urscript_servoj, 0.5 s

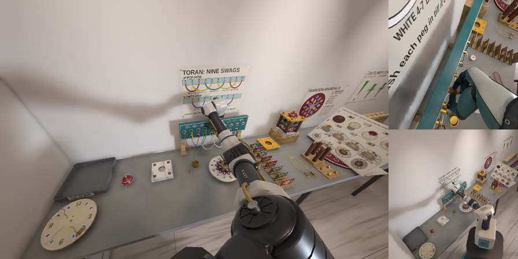R joints 40 48 61 27 -98 108, 469 -653 207, 48 25 -84, -49 -71 -50, 2, tips 17 34 106, 18 57 108, 6 45 64, -10 43 56, -22 41 51. Torso joints 417. Base. Head -45 35. Camera 56 -68 717, 58 -58 -58, -71 -71 0
servoj([0.7047, 0.8413, 1.0584, 0.4640, -1.7110, 1.8815])
rq_move(251)
set_thumb([0.017, 0.034, 0.106])
set_index([0.018, 0.057, 0.108])
set_middle([0.006, 0.045, 0.064])
set_ring([-0.010, 0.043, 0.056])
set_little([-0.022, 0.041, 0.051])
set_torso([0.417])
set_base([0.000, 0.000, 0.0000])
set_head([-0.7843, 0.6101])

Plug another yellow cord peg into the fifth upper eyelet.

servoj([0.6032, 0.8903, 1.1767, 0.5512, -1.7357, 1.9580])
rq_move(255)
set_thumb([0.019, 0.037, 0.105])
set_index([0.020, 0.052, 0.106])
set_middle([0.006, 0.046, 0.063])
set_ring([-0.011, 0.042, 0.056])
set_little([-0.022, 0.042, 0.051])
set_base([0.000, 0.000, 0.0002])
